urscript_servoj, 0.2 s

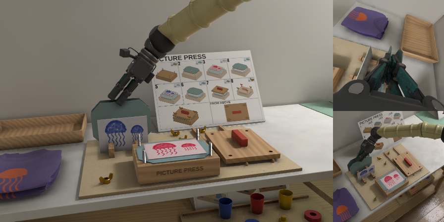R joints 111 -7 29 50 20 -50 98, 977 217 164, 6 66 -75, 100 -8 0, 2. Torso joints 578. Base. Camera -13 318 376, 93 -25 -26, -26 -96 -4
servoj([1.9420, -0.1244, 0.4980, 0.8665, 0.3445, -0.8742, 1.7072])
rq_move(251)
set_torso([0.578])
set_base([0.000, 0.000, 0.0000])

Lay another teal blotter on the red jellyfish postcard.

servoj([1.9854, -0.1159, 0.5030, 0.8973, 0.3499, -0.8721, 1.7111])
rq_move(255)
set_base([0.000, 0.000, -0.0001])
